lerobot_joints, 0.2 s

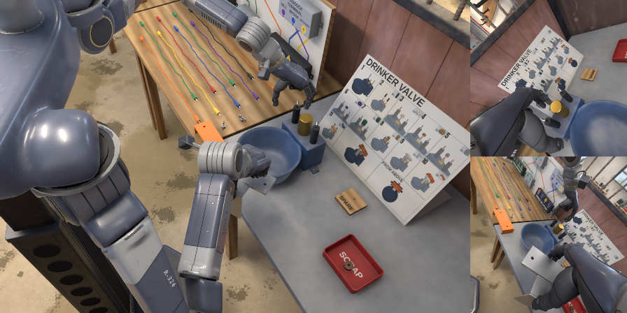R joints 58 51 -95 127 42 -73 20, 365 -66 233, 0 0 -100, 71 71 0, 83, tips 16 -2 125, 24 96 126, 6 96 125, -10 43 56, -22 42 51. L joints 46 88 -108 91 61 -42 44, 569 169 218, 0 0 -100, -96 30 0, 71, tips 15 -3 125, 24 -90 126, 6 -90 125, -10 -41 64, -21 -39 58. Torso joints 721. Base. Camera 215 -581 978, 15 61 -78, 97 -25 -1
{"right_j1.pos": 57.6, "right_j2.pos": 51.0, "right_j3.pos": -95.5, "right_j4.pos": 126.9, "right_j5.pos": 42.1, "right_j6.pos": -73.5, "right_j7.pos": 20.1, "right_grip.pos": 86, "right_thumb_x.pos": 15.9, "right_thumb_y.pos": -2.1, "right_thumb_z.pos": 125.0, "right_index_x.pos": 24.0, "right_index_y.pos": 95.7, "right_index_z.pos": 125.7, "right_middle_x.pos": 6.5, "right_middle_y.pos": 95.8, "right_middle_z.pos": 125.5, "right_ring_x.pos": -9.8, "right_ring_y.pos": 43.4, "right_ring_z.pos": 55.7, "right_little_x.pos": -22.0, "right_little_y.pos": 41.9, "right_little_z.pos": 51.1, "left_j1.pos": 45.6, "left_j2.pos": 87.8, "left_j3.pos": -107.6, "left_j4.pos": 90.9, "left_j5.pos": 61.2, "left_j6.pos": -41.6, "left_j7.pos": 43.8, "left_grip.pos": 74, "left_thumb_x.pos": 15.5, "left_thumb_y.pos": -3.5, "left_thumb_z.pos": 124.7, "left_index_x.pos": 24.2, "left_index_y.pos": -89.6, "left_index_z.pos": 125.6, "left_middle_x.pos": 5.8, "left_middle_y.pos": -89.7, "left_middle_z.pos": 125.4, "left_ring_x.pos": -9.9, "left_ring_y.pos": -40.6, "left_ring_z.pos": 63.6, "left_little_x.pos": -21.4, "left_little_y.pos": -39.0, "left_little_z.pos": 57.8, "t1.pos": 721.2, "forward.pos": 0.0, "left.pos": 0.0, "turn_left.pos": 0.0}

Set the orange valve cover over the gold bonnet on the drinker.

{"right_j1.pos": 57.4, "right_j2.pos": 51.1, "right_j3.pos": -95.1, "right_j4.pos": 126.9, "right_j5.pos": 42.4, "right_j6.pos": -73.7, "right_j7.pos": 20.2, "right_grip.pos": 71, "right_thumb_x.pos": 17.4, "right_thumb_y.pos": 37.0, "right_thumb_z.pos": 122.9, "right_index_x.pos": 22.5, "right_index_y.pos": 75.6, "right_index_z.pos": 126.7, "right_middle_x.pos": 5.7, "right_middle_y.pos": 76.8, "right_middle_z.pos": 124.3, "right_ring_x.pos": -9.9, "right_ring_y.pos": 43.6, "right_ring_z.pos": 55.4, "right_little_x.pos": -21.3, "right_little_y.pos": 41.1, "right_little_z.pos": 51.0, "left_j1.pos": 53.0, "left_j2.pos": 87.5, "left_j3.pos": -108.9, "left_j4.pos": 102.6, "left_j5.pos": 50.6, "left_j6.pos": -46.9, "left_j7.pos": 57.8, "left_grip.pos": 74, "left_thumb_x.pos": 14.8, "left_thumb_y.pos": -4.1, "left_thumb_z.pos": 124.7, "left_index_x.pos": 24.2, "left_index_y.pos": -89.6, "left_index_z.pos": 125.5, "left_middle_x.pos": 5.4, "left_middle_y.pos": -90.1, "left_middle_z.pos": 125.3, "left_ring_x.pos": -9.9, "left_ring_y.pos": -40.5, "left_ring_z.pos": 65.6, "left_little_x.pos": -21.0, "left_little_y.pos": -39.1, "left_little_z.pos": 59.3, "t1.pos": 720.1, "forward.pos": 0.0, "left.pos": 0.0, "turn_left.pos": 0.0}
